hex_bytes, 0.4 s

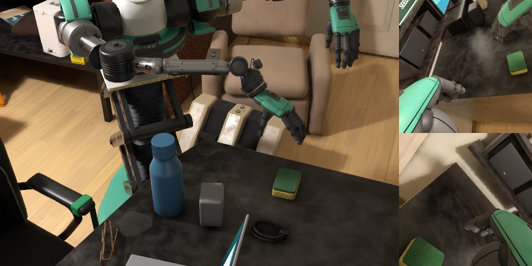R 195 801 1076, 5 98 -20, 92 -12 -37, 96, tips 15 -11 124, 21 100 126, 4 104 125, -12 105 122, -28 103 103. L 373 676 1300, -1 100 2, -10 -2 100, 96, tips 16 12 123, 21 -106 124, 4 -106 125, -13 -106 122, -28 -104 103. Camera 979, -2 59 81, 100 3 0

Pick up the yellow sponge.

8587C69F98008008000008008008008008008008008008008008008008008008007F27E3A06800800800000800800800800800800800800800800800800800800800
